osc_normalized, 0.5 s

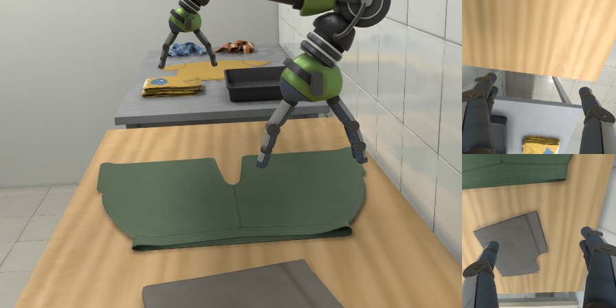R 612 -300 197, 0 0 -100, 100 0 0, 126, tips 0 -75 146, 12 74 147, -12 74 147. L 443 592 198, 0 0 -100, -100 0 0, 126, tips 0 75 145, 12 -74 147, -12 -74 147. Base. Camera 429 -1188 500, 7 95 -31, 100 -9 -5

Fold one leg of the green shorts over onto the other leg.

[-0.002, 0.005, 0.003, 0.000, 0.000, 0.000, -1.00, 0.000, 0.000, 0.000, 0.000, 0.000, 0.000, 0.000, 0.000, 0.000, -0.001, 0.004, -0.002, 0.000, 0.000, 0.000, -1.00, 0.000, 0.000, 0.000, 0.000, 0.000, 0.000, 0.000, 0.000, 0.000, 0.000, 0.000, -0.079]
